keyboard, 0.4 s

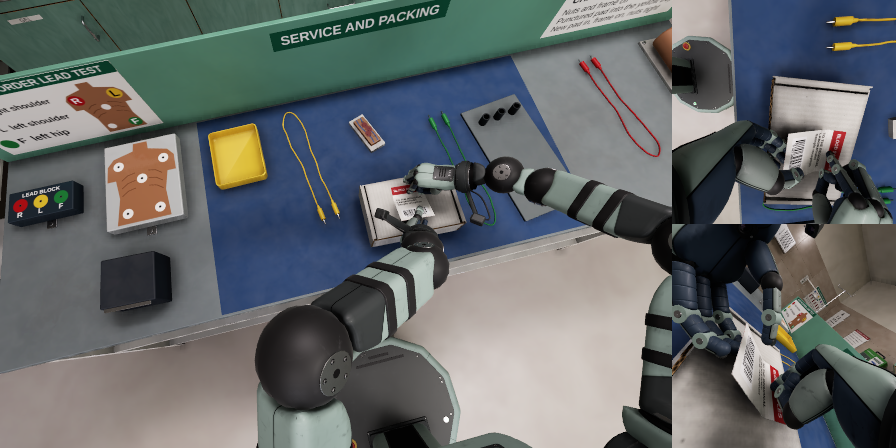R 161 703 300, -36 93 9, -90 -37 21, 0, tips 18 37 68, 15 39 104, 5 36 63, -8 34 56. L 166 676 230, 34 39 85, 13 -92 37, 17, tips 13 -25 104, 17 -55 106, 4 -54 105, -10 -54 102. Base. Camera 779, -2 95 30, 100 2 0

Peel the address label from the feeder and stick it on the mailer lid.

L> d6 r4 s27 x2 index 0 2 0
